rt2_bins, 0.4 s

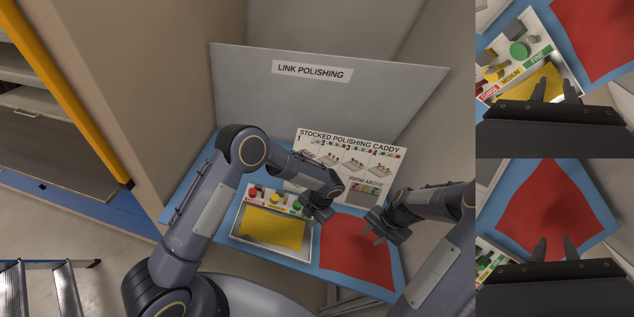R 451 -332 108, 0 0 -100, -63 -78 0, 33. L 446 -118 108, 0 0 -100, -62 -78 1, 34. Base. Camera 50 24 786, 65 22 -73, 32 -95 0

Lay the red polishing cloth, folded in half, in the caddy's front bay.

0 131 105 124 127 128 73 177 130 105 124 129 128 74 176 128 128 128
